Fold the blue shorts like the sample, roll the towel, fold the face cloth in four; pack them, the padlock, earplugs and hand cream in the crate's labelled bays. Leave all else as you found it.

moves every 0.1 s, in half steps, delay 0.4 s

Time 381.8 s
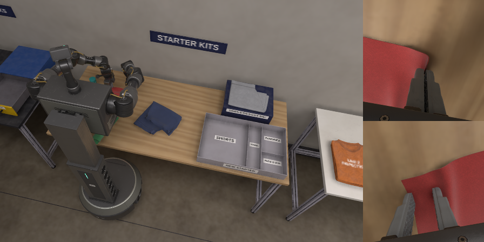C553 R411913628500600500480500402027e431815578 L367906637503599513520487597002e319803607

hold
hold
hold
R500508498500500500495
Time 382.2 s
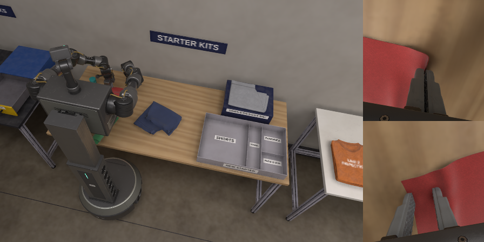C553 R411913628500600500480500402027e430815578 L367906637503599513520487597002e319803607

R500508498500500500490
R499506496500502500490
R499508494500502500492
hold
R499506494498500502493
R499508494
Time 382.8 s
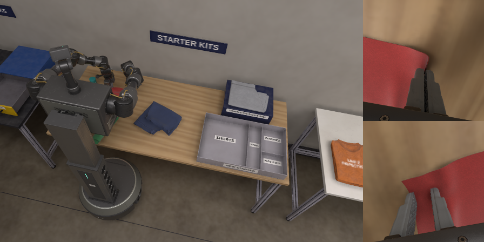C553 R411913628500600500479501402017e431815578 L367906637503599513520487597002e319803607

R499508494500500500497
hold
R499508492500500500495
hold
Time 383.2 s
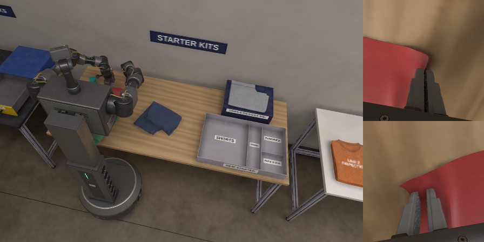C553 R411913627500600500479500402011e432815578 L367906637503599513520487597002e319803607

hold
R501508494
hold
hold
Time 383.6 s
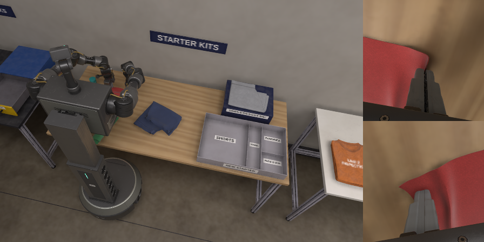C553 R410913627500600501479501402000e433815578 L367906637503599513520487597002e319803607

hold
hold
R502500498496498501509
R504494501494498501526
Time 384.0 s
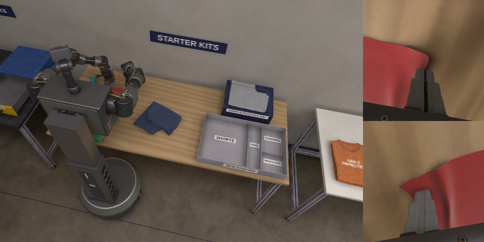C553 R410913627500600501479501402000e434815578 L367906637503599513520487597002e319803607

R503494506
R501494508496500499526
R501498508
R501498508
R501500504
hold
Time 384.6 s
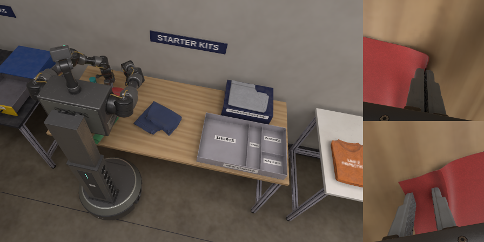C553 R411913627500600498480498402026e432815578 L367906637502599513520487597002e319803607

hold
hold
hold
R500502500
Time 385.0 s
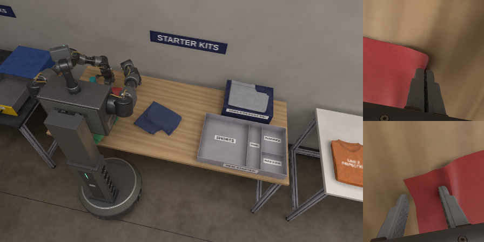C553 R411912628500600497480497402044e426815578 L367906637503599513520487597002e319803607

R500504500
R500508500
R500508500502500500500
R500508500
R500508498
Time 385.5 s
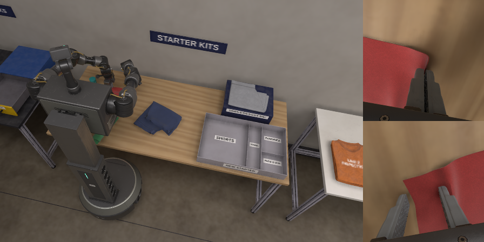C553 R411912629500600497480497402044e426815578 L367906637503599513520487597002e319803607

R500510498
hold
R500508498
hold
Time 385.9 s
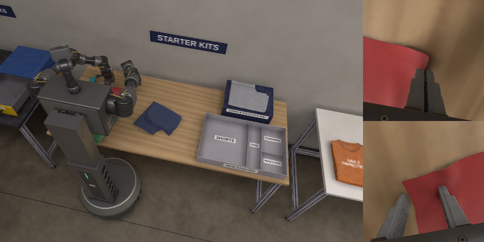C553 R411913629499600498480498402044e426816578 L367906637503599513520487597002e319803607

hold
hold
hold
hold
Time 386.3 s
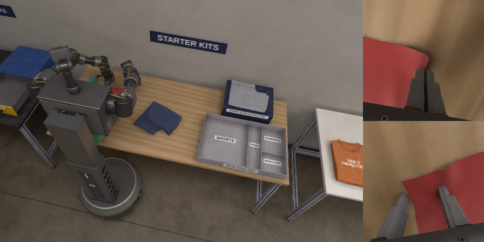C553 R411913629500600498480498402043e426816578 L367906637503599513520487597002e319803607

hold
hold
R500510498498500500500
hold
R500508498498500500500
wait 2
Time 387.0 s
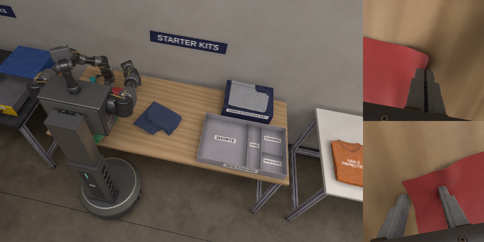C553 R411913629499600498480498402044e426816578 L367906637503599513520487597002e319803607

hold
hold
hold
hold
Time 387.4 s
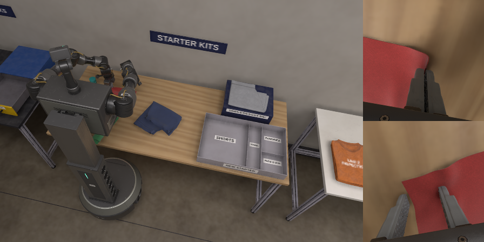C553 R411913629500600497480497402043e423816578 L367906637503599513520487597002e319803607

hold
R500508498500500500496
R499508496
R499506494500500500490
R499506492
R499508492500500502495
R499508492
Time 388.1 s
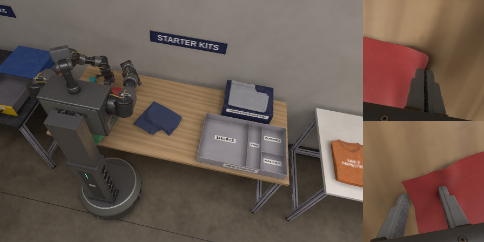C553 R411913629500600498480498402043e424816578 L367906637503599513520487597002e319803607

R499508494500500500495
R499508492498500500500
R499508494498500500495
R499508492
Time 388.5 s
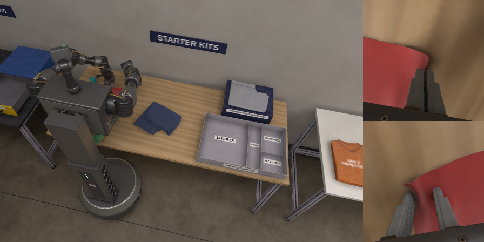C553 R411913628499600497480497402028e427816578 L367906637503599513520487597002e319803607

R499508492500500500495
R499508492
R501508494500500502496
R499508492
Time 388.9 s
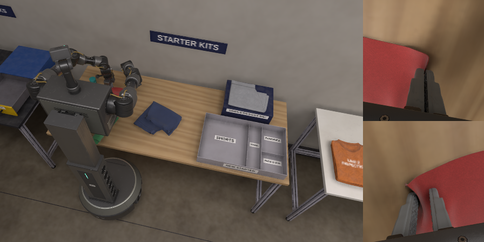C553 R410913626500600497480497402018e428816578 L367906637503599513520487597002e319803607

R499508492498500500495
R499508490498500500495
hold
hold
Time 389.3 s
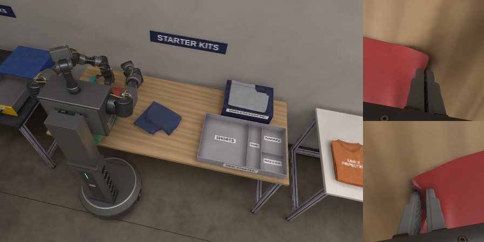C553 R410913625499600497480497402009e430816578 L367906637503599513520487597002e319803607

hold
hold
hold
hold
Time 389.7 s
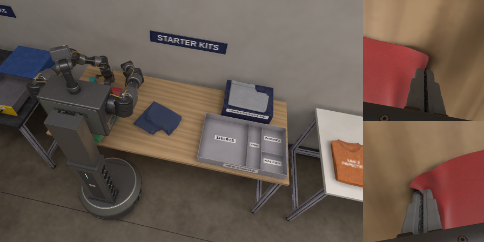C553 R410913625499600496480496402002e432816578 L367906637503599513520487597002e319803607

R503492492506500497500 L500492498504500499500
R503472490517502496500 L499484494506500499500
R505454493525502495500 L499480492508500497500
R505450493525500495500 L499478490508500497500
R502458484527500496500 L496476483514500498500
R499464476527500494500 L491472475519500496500
R498466469529500494500 L492472469521500495500
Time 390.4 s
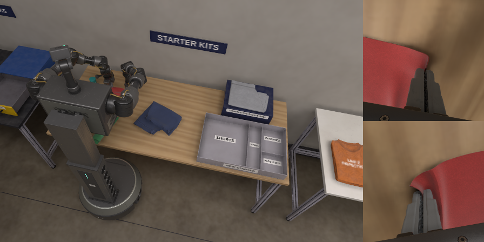C553 R410911624501600501480502402002e439814578 L367904637503599515520485597002e317802608

R496466467527500494500 L492470467521500495500
R494474457525500495500 L490476454521500497500
R489480446521500497500e513498496 L486482442521500497500
R486486438519500496500e495486505 L483486433519500496500e508500499
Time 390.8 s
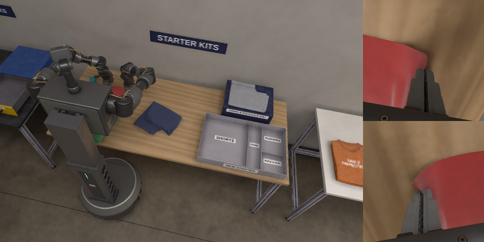C553 R411902621505598521480521404002e454811575 L366900633505597524520475595002e312799609

R486488438519500496500e476470517 L483488433517500496500e520500499
R488502440513500496500e459470523 L484502435512500498500
R488514442506500497500e451478522 L484518437508500499500
R487522444504500499500e445490517 L484528439506500499500
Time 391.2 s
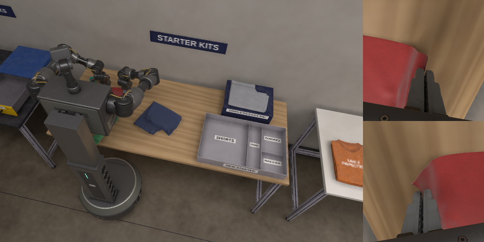C553 R409896610508592539481540410002e459809574 L364894622508591540519459589002e308797610

R485528444504500499500e442504514 L484530439
R487538444e447522507 L486542440504500501500
R487546448e460540499 L485550446
R492534467e478534495 L491538464
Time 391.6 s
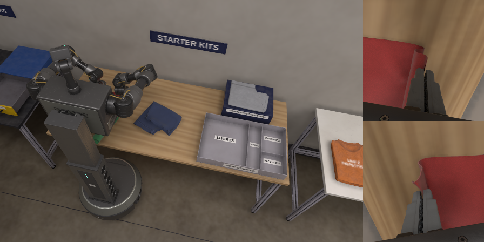C553 R407896600510588547482548414002e453805577 L361894611510588547518452586002e313799609

Re490514499
R500502500
hold
L500500500
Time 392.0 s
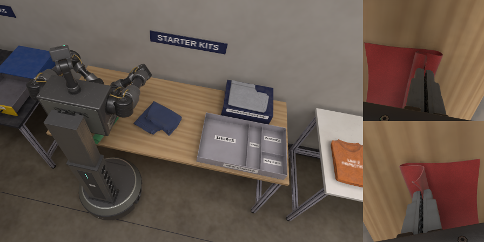C553 R404905587510587549482550415002e442810578 L357904597511586549518450585002e320810605

R499504496502500500500 L497508492e511504493
R498512488506500499500 L493518477504500499500e536512485
R496518481510500497500e462524499 L492526469508500497500e564518474
R497522479510500497500e447520501 L494528469510500497500e577520468
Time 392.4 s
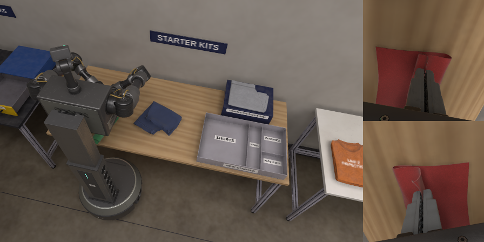C553 R404906587510587548482549415002e442811578 L357904597510587549518450585002e321810605

R498520486508500497500e453510502 L495520477508500499500e563518470
Le533510482
hold
hold
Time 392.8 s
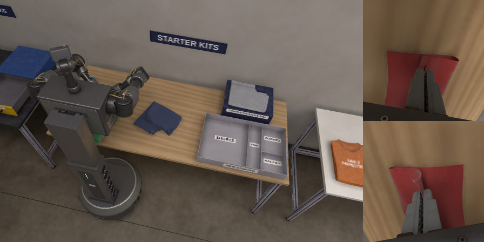C553 R403908584511585552482553417002e435814578 L356908593512585552517447583002e331813601

hold
L500500500
R500498498 L499500496
R501498496 L496500485502500500500
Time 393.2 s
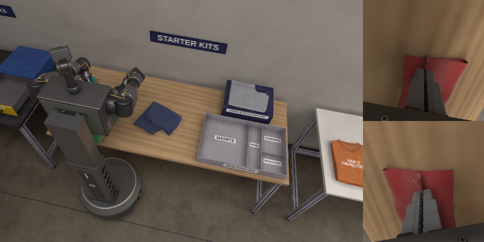C553 R403910583512583555483556419002e432815578 L356910590512583554517444581002e335814599

R501496496500500502523 L496500481502500500522e533508480
R502496500 L499498492e524498489
R503494504 L501494504e504494499
R501494506 L501494510
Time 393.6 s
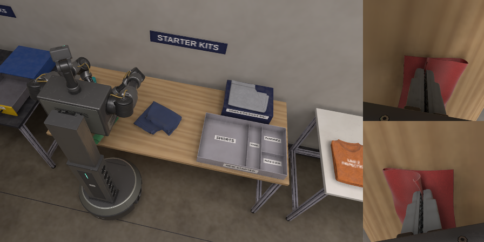C553 R403910583512583555483556419002e431815578 L356910590512583554517445581002e335814599

R500494500496500499529 L497496506496500501506
R498498482486500502500 L493498491485500504500
R501498464479500505509 L489496478479500505500
R505494462479500505500 L485492478479500505500
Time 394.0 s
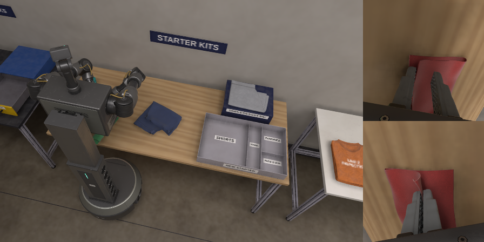C553 R404909583511583554483556419002e433814578 L355910588512583555517444581024e338815597

R508488467483500504500 L480488483481500504500
R508484469485500504500 L480484485484500502500
R512480473483500504500 L477480491483500504504
R518466484477500503500 L478466501479500505500
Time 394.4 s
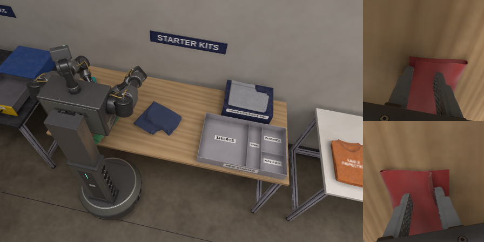C553 R404908579509588546481547414033e438812579 L354909586509588546518453586030e331811602

R525454493473500504503e573438498 L474452511473500506506
R527446497471500506500e580430492 L476446515471500506500
R521454497475500507500e566442489 L478452511473500504500
R510472497485500504500 L487472506
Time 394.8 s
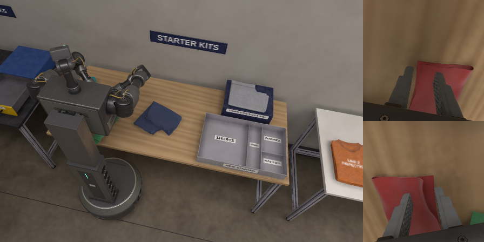C553 R406905573507593535481536409033e446806579 L349905584507593536519464591030e321804606

R502492498494500501500
R500500500
hold
hold
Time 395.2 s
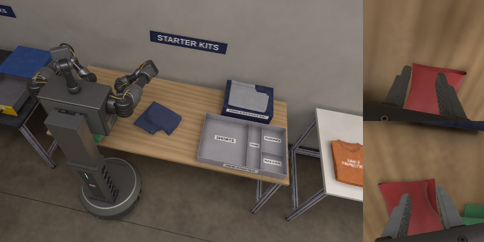C553 R411895572503598518479519404036e458795577 L345895586503598518520482596036e306793610

hold
hold
B500500507
B500500521
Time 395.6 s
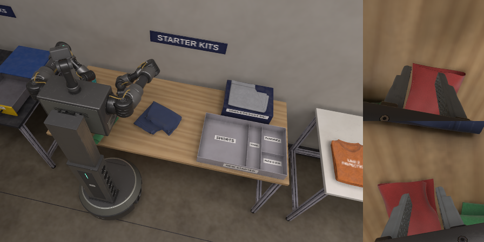C553 R411895572503599517480517404036e458795577 L345895587503598518520482596036e306793610

B500500539
R496498501 L496500499 B500500554
R494498501 B500500565
L496500499 B500500571
R498500500500498500500 B500500571
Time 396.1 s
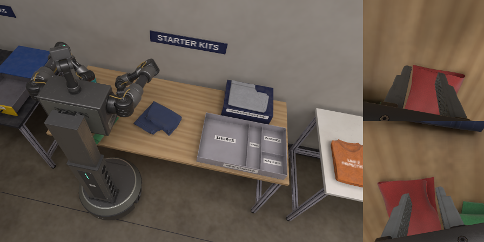C553 R408895574503598517483517403036e453795582 L341895586502598518517482597036e300793607

B500500567
B500500558
B500500544
B500500528
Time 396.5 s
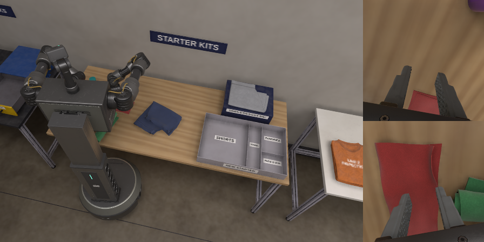C553 R390895582500599517501517402036e432795599 L322895581499598518499482598036e277793594

R504500499
R506500499500502500500 L506500501
hold
L502500500
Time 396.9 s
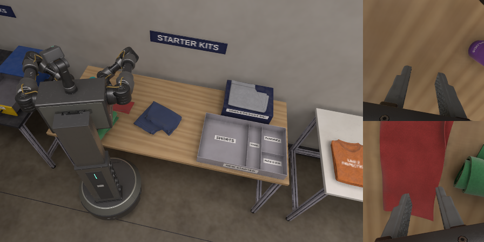C553 R374895585497599517517517403036e417795607 L308895574497598518484482597036e263793582

hold
hold
hold
hold
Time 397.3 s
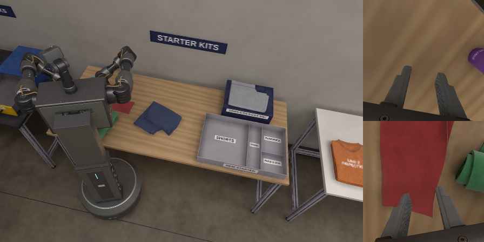C553 R374895585497599517517517403036e416795608 L308895574496598518483482597036e263793581

R493488507498486498506
R484476514497472496500
R479468519495464495500
R479470519495464495500
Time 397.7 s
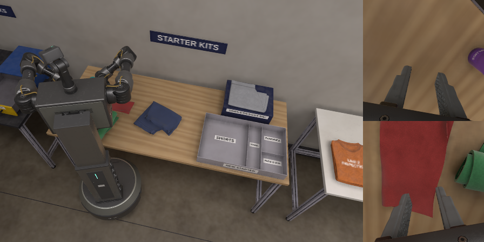C553 R374895585497599517517517403036e416795608 L308895574496598518483482597036e263793581

R481474518495464495500
R480476517495464495500
R480480517494464497500
R480486517496464497500
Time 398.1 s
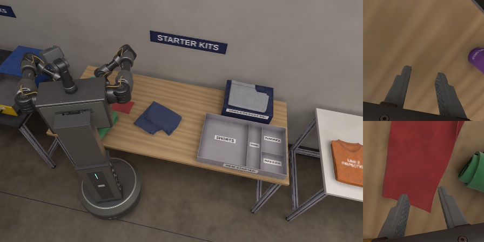C553 R371890588497599514536514408042e417789608 L308895574496598518483482597036e263793581

R480490515497464496500
R480496513495464495500e480486499
R480502513495464495500
R482510514495464495500
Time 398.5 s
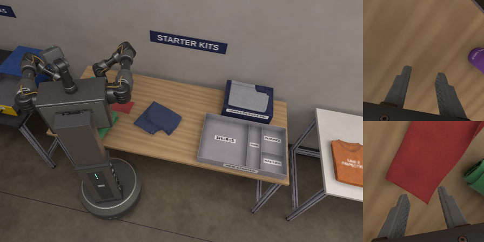C553 R367886592497600509559509419042e416785608 L308895574496598518483482597036e263793581

R482518514497466496500
R482526512497464496500
R483536510495464495500
R481544510495464495500
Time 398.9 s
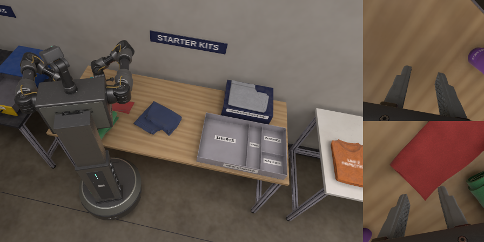C553 R363885595498600505577505437042e412784608 L308895574496598518483482597036e263793581

R481556508497464496500
R481568506497466496500
R481580506497476496500
R481582504497486496500e464572483
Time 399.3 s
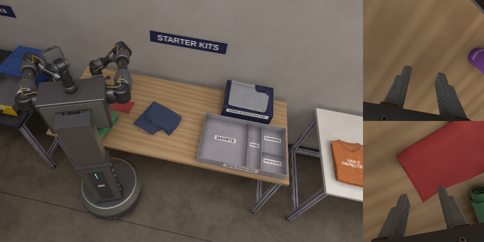C553 R359891597501600501591500458042e406788607 L308895574496598518483482597036e263793581

R488554502e482554487
R496522501e499528494
Re506506499
hold
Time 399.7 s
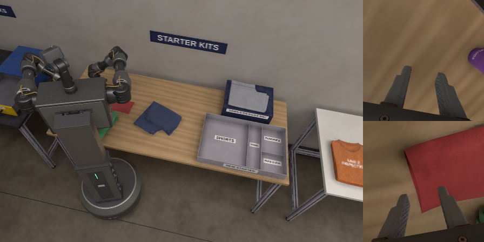C553 R355906599505600499597495478042e398800604 L308895574496598518483482597036e263793581

hold
R506502497
R513506496502500500500
R513506496
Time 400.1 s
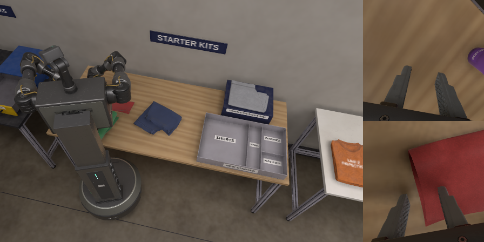C553 R354911599505600498598495479042e398804604 L308895574496598518483482597036e263793581

hold
hold
hold
hold
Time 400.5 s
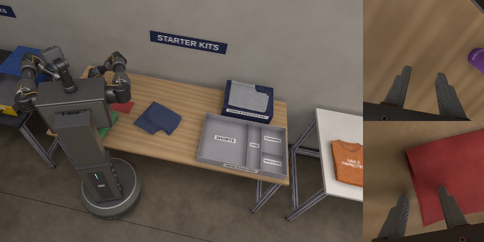C553 R355911598505600499598495479042e399804604 L308895574496598518483482597036e263793581

R500502500
R502506500
R502508498
R500506500
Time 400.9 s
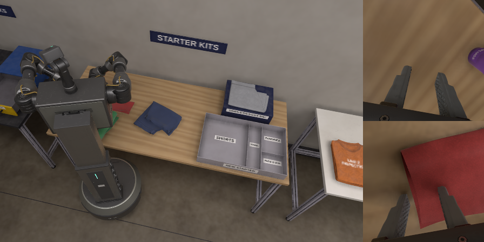C553 R356912598505600499598495479042e400804604 L308895574496598518483482597036e263793581

R500506500
R500508500
R500508498
hold
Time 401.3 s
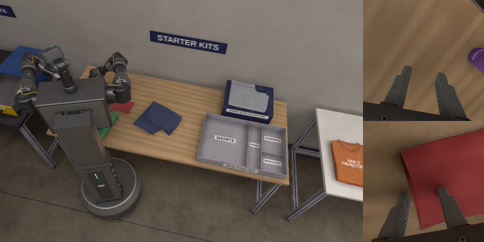C553 R356913598505600499598495479042e400805604 L308895574496598518483482597036e263793581

hold
hold
hold
hold
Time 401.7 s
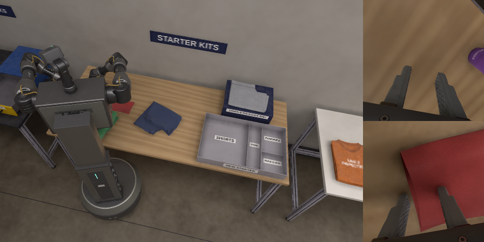C553 R356913598504600500598496479042e400805604 L308895574496598518483482597036e263793581

R500508498500498500500
hold
R500506498
R500506498500500500500
hold
